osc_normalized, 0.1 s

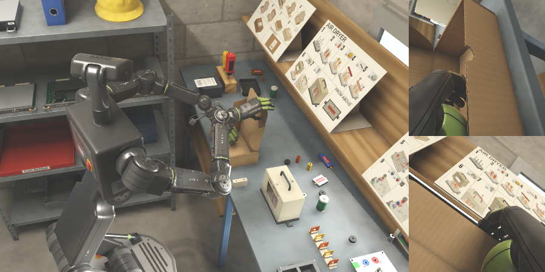R 697 -81 1104, 78 -14 -61, 60 -9 79, 60, tips 15 9 124, 21 84 125, 4 85 125, -12 85 122, -27 87 109. L 622 56 867, 39 -1 -92, -5 100 -3, 60, tips 11 -12 124, 18 -90 125, 4 -84 125, -13 -85 122, -27 -87 109. Base. Camera -280 -985 2121, 44 60 -67, 83 -56 4

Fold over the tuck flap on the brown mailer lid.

[-0.006, 0.001, -0.029, -0.018, -0.100, 0.000, -0.26, 0.000, 0.000, 0.000, 0.000, 0.000, 0.000, 0.000, 0.000, 0.000, 0.000, 0.000, 0.000, 0.000, 0.000, 0.000, 0.000, 0.000, 0.000, 0.000, 0.000, 0.000, -0.23, 0.000, 0.000, 0.000, 0.000, 0.000, 0.000, 0.000, 0.000, 0.000, 0.000, 0.000, 0.000, 0.000, 0.000, 0.000, 0.000, 0.000, 0.000]
